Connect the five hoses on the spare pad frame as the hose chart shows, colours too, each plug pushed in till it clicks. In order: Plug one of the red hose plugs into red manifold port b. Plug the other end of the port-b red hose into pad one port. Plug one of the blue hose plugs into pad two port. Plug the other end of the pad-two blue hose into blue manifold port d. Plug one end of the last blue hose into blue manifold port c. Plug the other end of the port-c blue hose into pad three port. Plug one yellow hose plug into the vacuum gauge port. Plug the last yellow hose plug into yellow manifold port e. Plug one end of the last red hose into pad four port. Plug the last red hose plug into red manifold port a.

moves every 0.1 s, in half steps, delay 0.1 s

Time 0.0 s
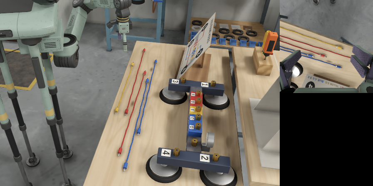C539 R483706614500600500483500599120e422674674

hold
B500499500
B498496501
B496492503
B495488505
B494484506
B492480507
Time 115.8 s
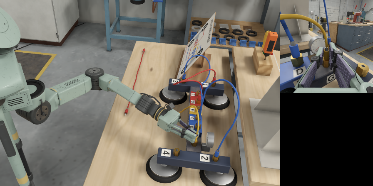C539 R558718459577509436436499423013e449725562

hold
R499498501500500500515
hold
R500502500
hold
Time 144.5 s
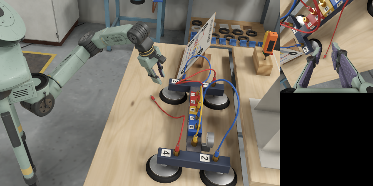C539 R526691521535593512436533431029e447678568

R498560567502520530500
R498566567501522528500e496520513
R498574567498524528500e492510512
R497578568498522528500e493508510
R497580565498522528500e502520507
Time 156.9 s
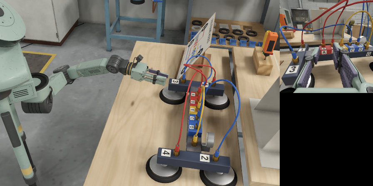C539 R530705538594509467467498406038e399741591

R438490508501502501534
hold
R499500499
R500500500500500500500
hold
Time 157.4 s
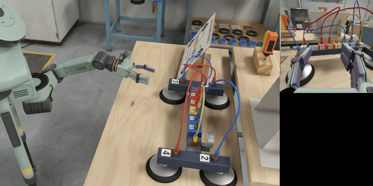C539 R516702540594509467467498406080e385740591

hold
hold
hold
hold
hold
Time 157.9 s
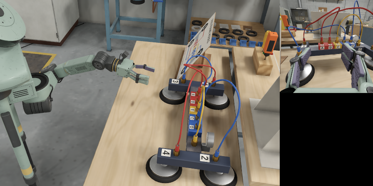C539 R516702540594509467467498406080e385740591

hold
hold
hold
hold
hold
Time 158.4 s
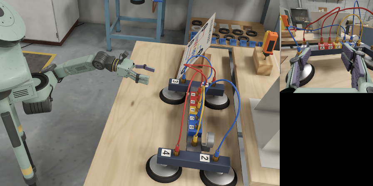C539 R516702540594509467467498406080e385740591

done
